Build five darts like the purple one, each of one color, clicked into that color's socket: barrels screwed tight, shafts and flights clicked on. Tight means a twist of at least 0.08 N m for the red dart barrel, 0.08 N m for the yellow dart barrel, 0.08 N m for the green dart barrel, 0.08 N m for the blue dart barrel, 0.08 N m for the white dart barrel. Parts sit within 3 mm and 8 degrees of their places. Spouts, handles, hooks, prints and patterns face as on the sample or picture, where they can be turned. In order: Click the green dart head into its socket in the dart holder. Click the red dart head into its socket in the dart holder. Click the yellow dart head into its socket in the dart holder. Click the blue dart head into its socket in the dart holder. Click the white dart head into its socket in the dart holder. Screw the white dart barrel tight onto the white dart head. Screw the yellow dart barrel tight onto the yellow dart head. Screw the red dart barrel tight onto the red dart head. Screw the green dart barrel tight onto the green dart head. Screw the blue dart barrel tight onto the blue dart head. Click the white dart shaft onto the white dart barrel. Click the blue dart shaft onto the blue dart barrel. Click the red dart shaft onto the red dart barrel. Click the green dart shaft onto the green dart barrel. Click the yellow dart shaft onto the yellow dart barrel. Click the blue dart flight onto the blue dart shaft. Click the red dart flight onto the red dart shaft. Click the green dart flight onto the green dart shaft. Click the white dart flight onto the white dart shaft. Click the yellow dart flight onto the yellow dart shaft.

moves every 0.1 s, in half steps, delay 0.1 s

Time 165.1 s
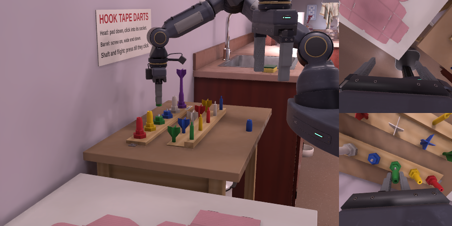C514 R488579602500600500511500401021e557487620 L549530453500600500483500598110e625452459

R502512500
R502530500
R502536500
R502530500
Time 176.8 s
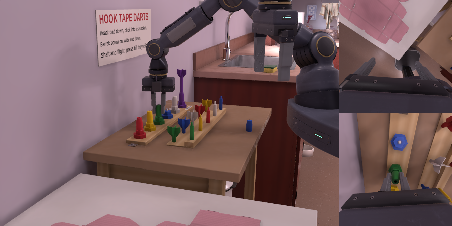C514 R488589602500600500592500462021e549487579 L549530453500600500483500598110e625453459

R502500500500618500500
R502500500500620500500
R502500500500620500500
R502500500500616500510e494524461
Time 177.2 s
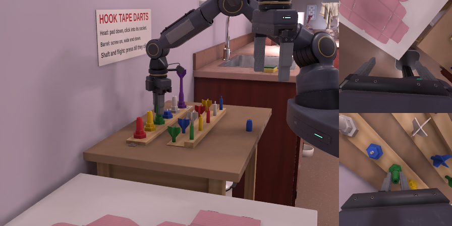C514 R488589602500600500539500408021e548489574 L549530453500600500483500598110e625453459

R502500500500598500500
R502500500502572500500
R502500502502540500500
R502500500500516500500
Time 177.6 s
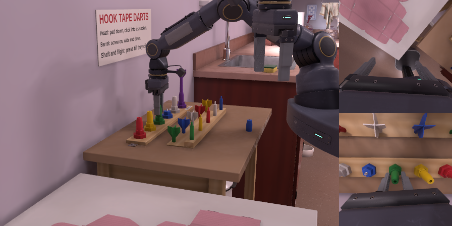C514 R488589602500600500465500406031e547493567 L549530453500600500483500598110e625452459

hold
hold
R502498502
hold
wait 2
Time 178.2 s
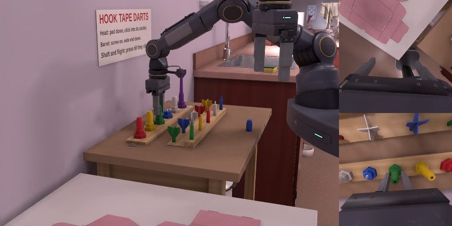C514 R488589602500600500463500407031e547493567 L549530453500600500483500598110e625452459

hold
hold
R500498502
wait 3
R502498502500472500500
R502498502500442500500
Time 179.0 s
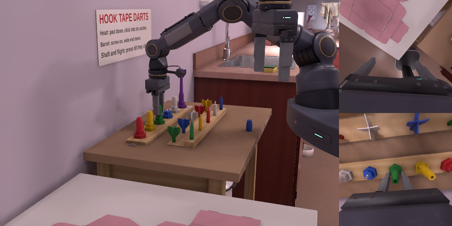C514 R488589602500600500465500406031e547493568 L549530453500600500483500598110e625452459

R502498502500412500500
R502498500500390500500
R502498500498384500500
R502498500498378500500
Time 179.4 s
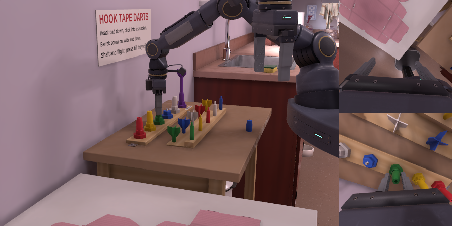C514 R488589603500600500521500402031e548490572 L549530453500600500483500598110e625452459

R502498502500380500500
R502498500500380500500
R502498500500378500500
R502498502500378500500
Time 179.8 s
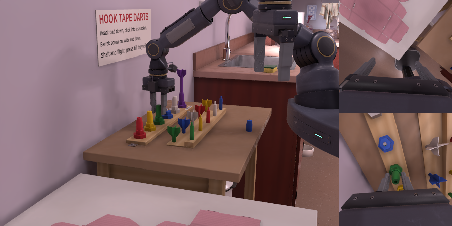C514 R488589602500600500594500465031e549486581 L549530453500600500483500598110e625452459

R502498500498380500500
R502500500498382500500
R502498502500380500500
R502498500500380500500
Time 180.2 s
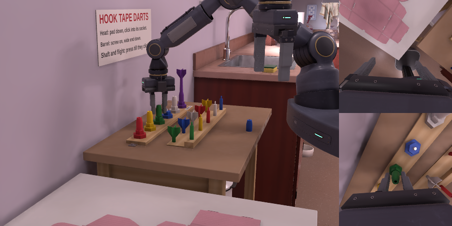C514 R488589603500600500586500551031e550484590 L549530453500600500483500598110e625452459

R502498500500380500500
R502500500500382500500
R502498500500380500500
R502498502500380500500
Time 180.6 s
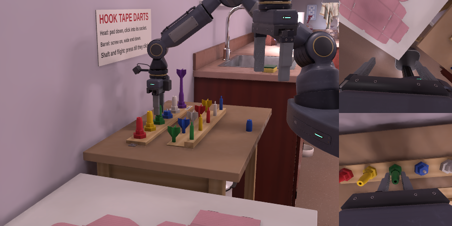C514 R488589602500600500524500597031e551484595 L549530453500600500483500598110e625452459

R502498502500380500500e503504528
R502500500500378500500
R502498498500380500500
R502498500500378500500
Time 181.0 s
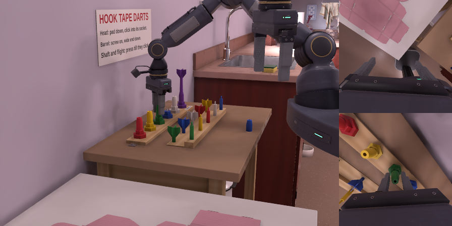C514 R488589603500600500441500580031e552485602 L549530453500600500483500598110e625452459

R502498500500378500500
R502498502500378500500
R502498500498378500500
R502498500498378500500
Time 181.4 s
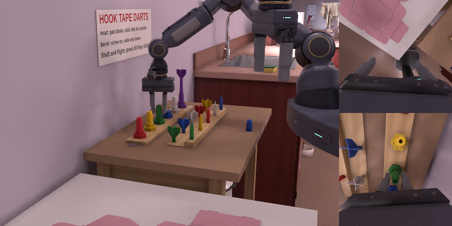C514 R488589603500600500400500493031e553487611 L549530453500600500483500598110e625452459

R502500500500380500500
R502500500500380500500
R502498500500380500500
R502498500500384502484
